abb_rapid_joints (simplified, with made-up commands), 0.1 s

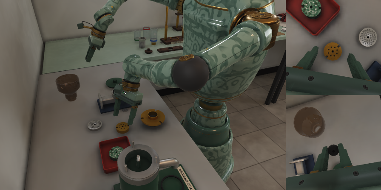R joints 115 43 -120 101 -125 64 -132, 594 -231 173, 47 1 -88, 1 -100 -1, 24. L joints 91 26 -107 102 -151 97 85, 506 130 61, 32 20 -93, 52 -86 -1, 72. Torso joints 313. Base. Camera 614 769 604, -24 -79 -56, -96 29 -1
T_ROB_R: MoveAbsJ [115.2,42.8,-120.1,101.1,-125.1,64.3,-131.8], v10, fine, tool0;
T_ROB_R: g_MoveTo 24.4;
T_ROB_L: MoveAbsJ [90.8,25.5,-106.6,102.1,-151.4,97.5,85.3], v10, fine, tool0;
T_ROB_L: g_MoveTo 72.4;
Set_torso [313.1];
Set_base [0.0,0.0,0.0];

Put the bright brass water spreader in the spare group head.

T_ROB_R: MoveAbsJ [115.5,42.8,-120.0,101.2,-125.0,64.5,-131.9], v20, fine, tool0;
T_ROB_R: g_MoveTo 18.5;
T_ROB_L: MoveAbsJ [91.0,25.2,-108.1,101.1,-150.5,95.2,86.4], v60, fine, tool0;
Set_torso [311.1];
